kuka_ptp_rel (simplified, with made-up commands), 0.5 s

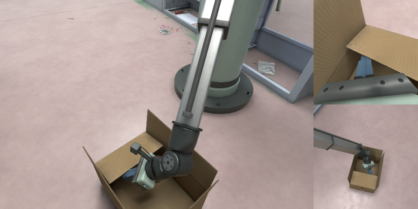R joints -13 47 260 244 122 57 121, 814 19 157, 25 -67 -70, -94 -34 0, 0. Camera 1014 277 779, -60 -42 -68, -57 82 0

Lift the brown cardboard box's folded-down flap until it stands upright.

PTP_REL {A1 1.67, A2 0.61, A3 -23.0, A4 -22.8, A5 -7.82, A6 1.91, A7 1.59}
GRIP(0.5)
